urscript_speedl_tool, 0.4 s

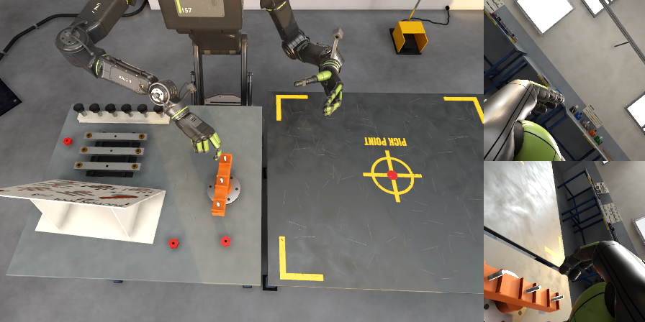R -132 785 431, 6 90 -43, 88 -25 -41, 62, tips 15 9 125, 23 86 125, 6 86 125, -10 40 66, -21 39 60. L 180 624 525, -81 -13 -57, -59 17 79, 96, tips 15 12 123, 21 -106 124, 4 -106 125, -13 -107 122, -28 -104 102. Base. Camera 965, -2 89 45, 100 3 0

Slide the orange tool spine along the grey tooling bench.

speedl(in_tool([0.044, 0.062, 0.090, 0.14, -0.31, -0.65]), a=5) # right
rq_move(89) # right
set_thumb([0.000, 0.000, 0.000]) # right
set_index([0.000, 0.000, 0.000]) # right
set_middle([0.000, 0.000, 0.000]) # right
set_ring([0.000, 0.000, 0.000]) # right
set_little([0.000, 0.000, 0.000]) # right
speedl(in_tool([0.000, 0.000, 0.000, 0.00, 0.00, 0.00]), a=5) # left
rq_move(0) # left
set_thumb([0.000, 0.000, 0.000]) # left
set_index([0.000, 0.000, 0.000]) # left
set_middle([0.000, 0.000, 0.000]) # left
set_ring([0.000, 0.000, 0.000]) # left
set_little([0.000, 0.000, 0.000]) # left
set_base([0.000, 0.000, 0.000])
